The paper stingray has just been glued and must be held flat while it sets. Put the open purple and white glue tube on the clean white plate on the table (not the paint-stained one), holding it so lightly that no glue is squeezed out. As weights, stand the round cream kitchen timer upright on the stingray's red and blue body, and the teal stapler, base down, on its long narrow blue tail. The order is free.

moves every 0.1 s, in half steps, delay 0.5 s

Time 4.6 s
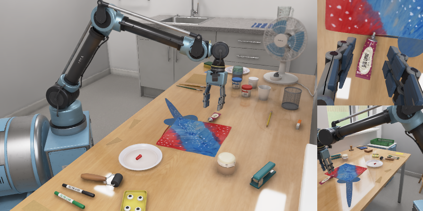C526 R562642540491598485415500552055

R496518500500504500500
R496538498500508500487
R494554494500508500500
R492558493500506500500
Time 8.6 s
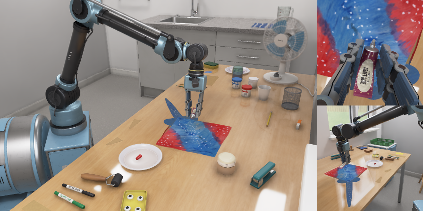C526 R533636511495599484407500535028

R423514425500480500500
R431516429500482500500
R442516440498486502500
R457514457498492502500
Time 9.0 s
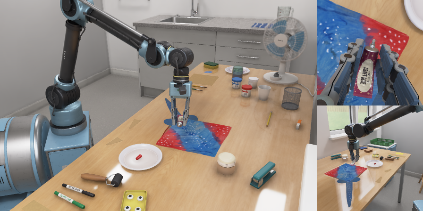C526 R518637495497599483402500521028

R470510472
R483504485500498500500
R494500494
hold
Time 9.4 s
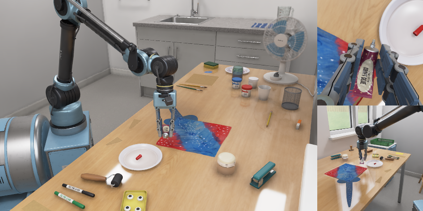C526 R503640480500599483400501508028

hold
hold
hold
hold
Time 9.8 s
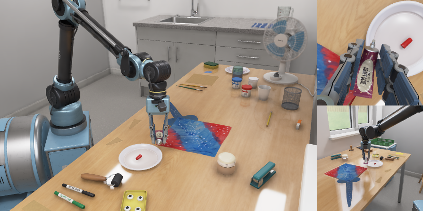C526 R497642474500599483400500505028

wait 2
R491502489502500500500
R480506477
R465512460504502500500
R455516449504500500500
R452524443504500500500
R455530447504500500500
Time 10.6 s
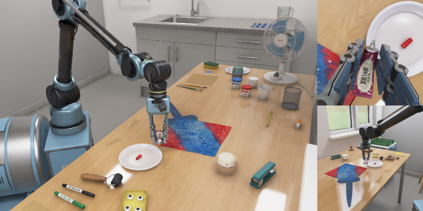C526 R498642475499598483400500505028

R470536464504500500500
R485536485504500500500
R496530496
R498520500500500500506
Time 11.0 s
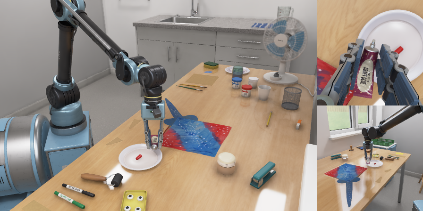C526 R492645467499599485400500505028

hold
R498500500
hold
hold
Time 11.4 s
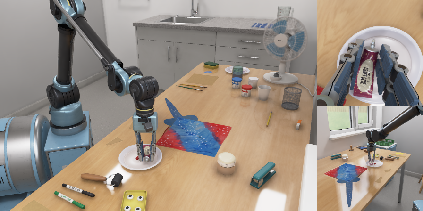C526 R485652460499599488400500505028

hold
R498482500
R500460498502500500504
R506434498502502498500
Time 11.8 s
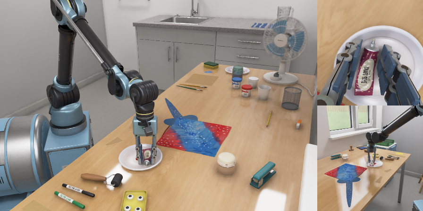C526 R485655460499599488400500505034

R518418495504504498520
R547422491504508498500
R575442485506508498522
R595468482506510498500
R604486481506510498521
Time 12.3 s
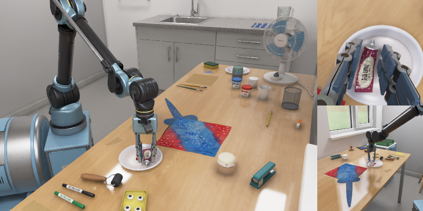C526 R486652460499599489400500505035

R610498481504510498500
R608500481504510498509
R608502481506510498500
R608502479506510498500
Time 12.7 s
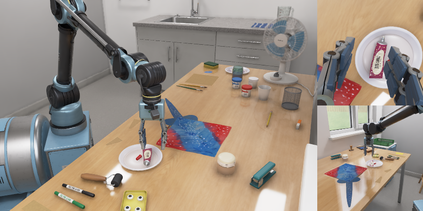C526 R495637458500600492400500509067

R608502479504510498500
R608502481504510498500
R599502483502508496500
R591502484500508496500
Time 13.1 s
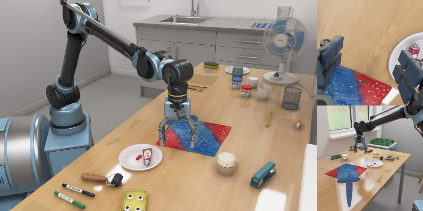C526 R517635454499600496401500517092

R569500487
R547502489
R522498496
R508500499
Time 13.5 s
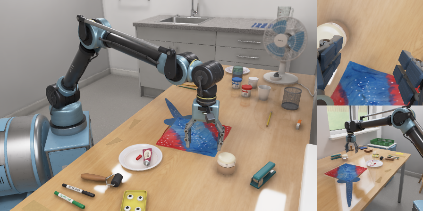C526 R539636450499600500403499524092

R498498500500500500500
hold
hold
R500512496500500498495
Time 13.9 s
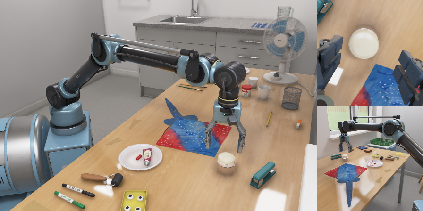C526 R555636448500600500404500527092

R505530492500500498492
R503554492
R500566496
R498564498
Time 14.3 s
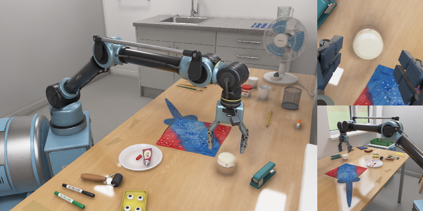C526 R556636448500600500404500527092

R500550500
R500534500
R498522500
R498510500
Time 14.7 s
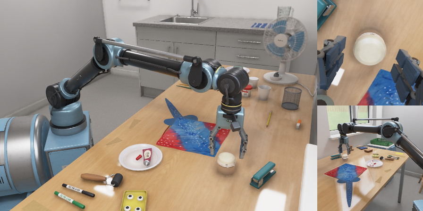C526 R557643447501600500404501527084

hold
hold
R498498500500500500473
hold
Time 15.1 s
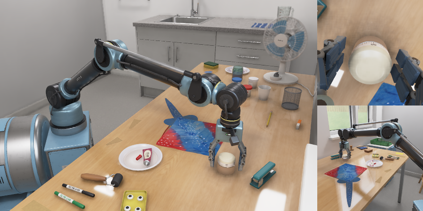C526 R557654447501600500404501527084

hold
hold
R498490498
R498476498
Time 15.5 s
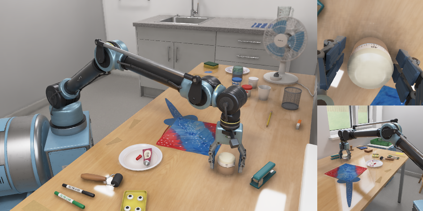C526 R557656447501600500404501527084

R498460500
R498446502
R498444500
R496452500
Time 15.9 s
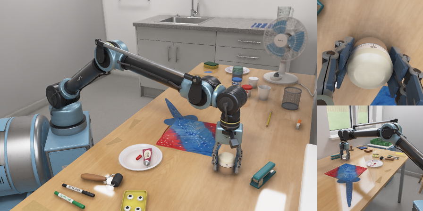C526 R557656447501600500404501527060

R496470500
R498484500
hold
hold
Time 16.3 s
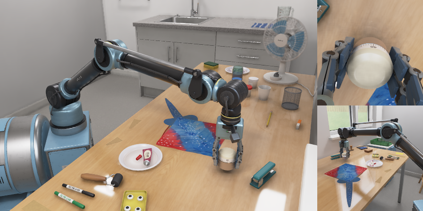C526 R557649447500600500404500527060

hold
R493490518500502500500
R485482537
R478472563500504500500
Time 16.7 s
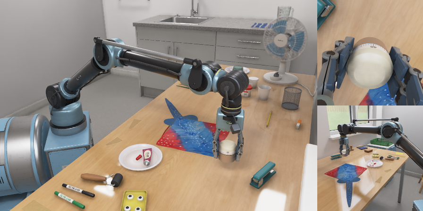C526 R557643447501600500404501527060

R471470578500508502500
R466474594500510502500
R465482602502510500500
R465488606502510500500
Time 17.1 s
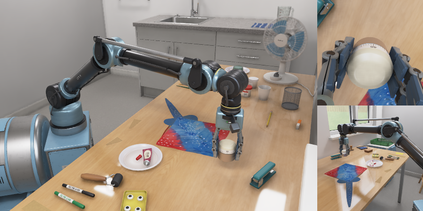C526 R556642449500600500404500528060

R465492606502510500500
R465498606502510500500
R463502604502510500500
R465516602500510502500
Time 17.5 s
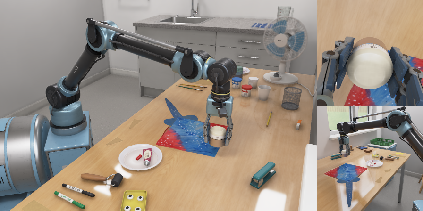C526 R550638466500600499406500533060

R467530596500510502500
R475548574502508500500
R483560549502506500500
R492558524
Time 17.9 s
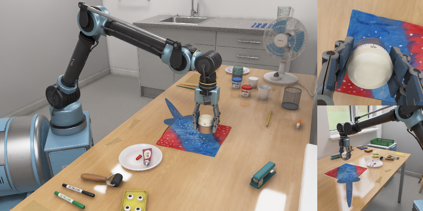C526 R543637488501600500408501540060

R497546508
R498530500502500500500
R498522498502500500520
hold
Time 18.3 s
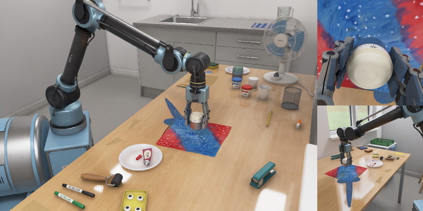C526 R537645506500600499411501546060

hold
R498496500
hold
hold
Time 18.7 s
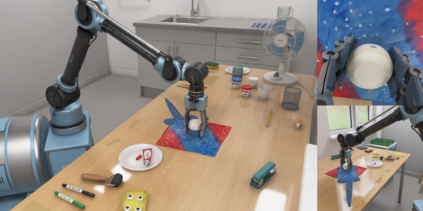C526 R537655508500600500412500547060

hold
R498480500
R498458500
R498432500
R502420494500500498497
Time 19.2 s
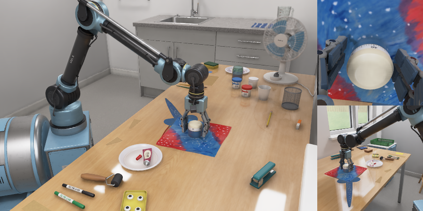C526 R537656508500600500412500547080

R512422475498502498500
R527440450498504500493
R541464431500508500500
R545484421500510500496
R548496417500510500500
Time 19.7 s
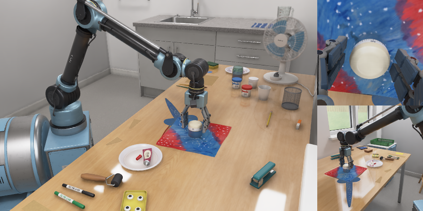C526 R537648508500600500412499547080

R550500417500508498496
R548502415500508498500
R548502417498508498496
R548502417498510500500
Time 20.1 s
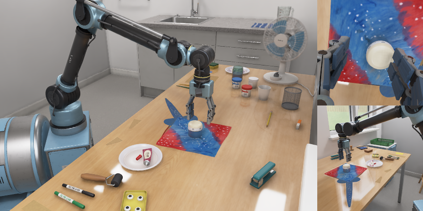C526 R542636499500600500413500549073

R548502417498510500500
R548504417500510498500
R550502419498508498500
R548502415494508494500
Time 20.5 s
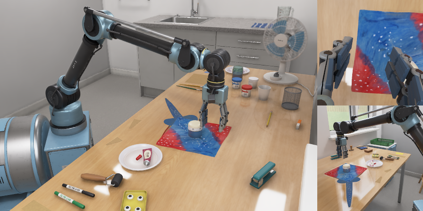C526 R552635482500600501416499555065

R548504417491508485500
R548502417484510475500
R550502417478510468500
R550500417476508466500
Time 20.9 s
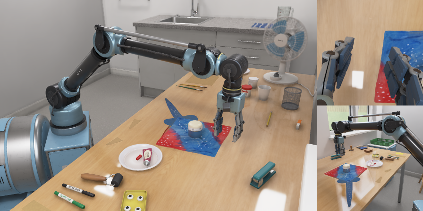C526 R563636466499600500420499560060

R548502419478508466500
R538500436480506473500
R527498454485504479500
R514496475491500487500
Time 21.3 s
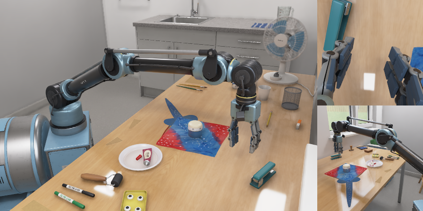C526 R573637448508600495425509565060

R503498488
hold
hold
R499508510500504504495
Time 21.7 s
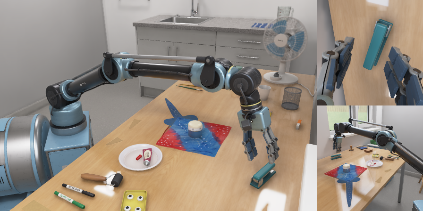C526 R583637433528594480433534566060

R501522520499508508490
R504540524499510510500
R501548520501510510500
R501550514503506508500
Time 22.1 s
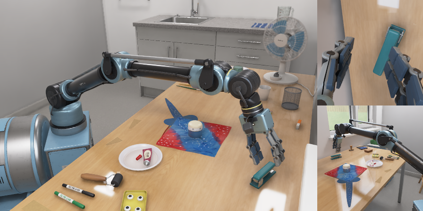C526 R585637430533592476435540564060

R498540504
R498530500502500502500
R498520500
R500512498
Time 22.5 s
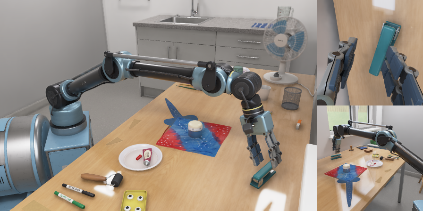C526 R585641433527593474436537567050

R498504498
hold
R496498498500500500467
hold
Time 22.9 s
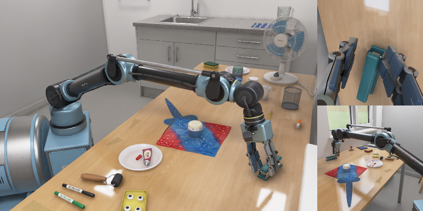C526 R585650435523594475437534570049

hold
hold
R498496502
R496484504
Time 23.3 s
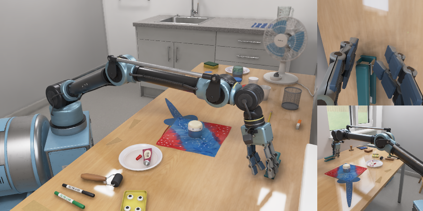C526 R585652435523594475437534570048

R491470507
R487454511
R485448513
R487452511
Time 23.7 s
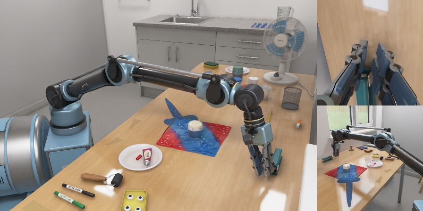C526 R585652434523594475436534570018

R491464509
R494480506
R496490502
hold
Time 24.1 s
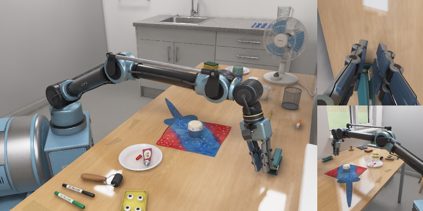C526 R584647436523594475436534570018

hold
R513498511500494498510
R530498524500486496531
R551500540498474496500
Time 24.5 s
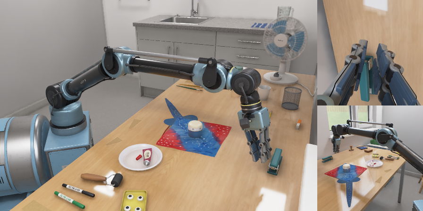C526 R583640438523594475436534570018

R563502548494468496523
R569514553492468493500
R561526546492472493500
R540542531496482496500
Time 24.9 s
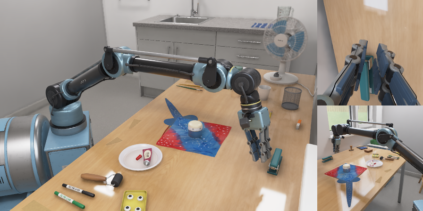C526 R583640438524594476436534569018

R519550515502492500500
R504542502
R500528500502500502500
R496510500
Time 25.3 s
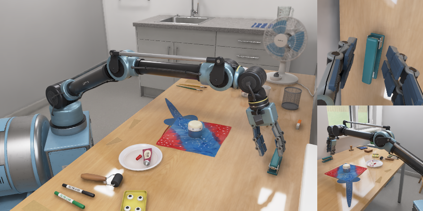C526 R596641448531593478424538554052

hold
hold
R498498500500500500466
hold
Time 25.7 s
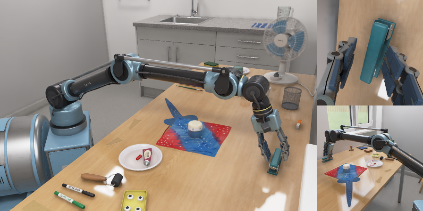C526 R602651452533592480420539547052

hold
hold
hold
hold
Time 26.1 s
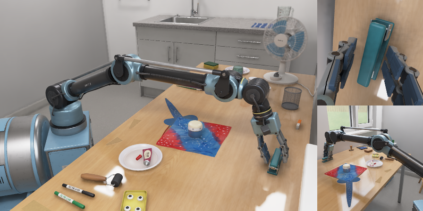C526 R602652452533592480420538547052

R498494500
R494484502
R488470505
R481454509
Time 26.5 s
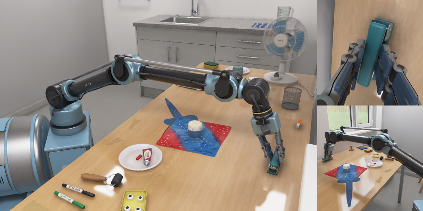C526 R602652452533592480420538547025

R479444511
R481448509
R485462507
R492480503
R496490502
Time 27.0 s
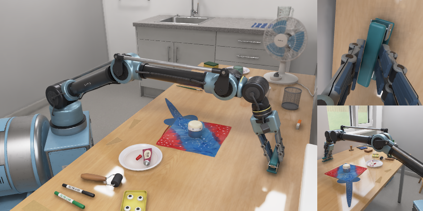C526 R601650453533592480420538547025

hold
hold
R487488513
R476478528500498498500
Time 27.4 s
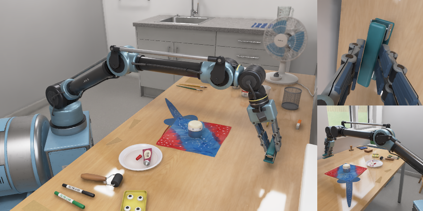C526 R598641455533592480420538547025

R463464550500494498500
R452462565500490500500
R440464580500486502500
R436474586502484502500
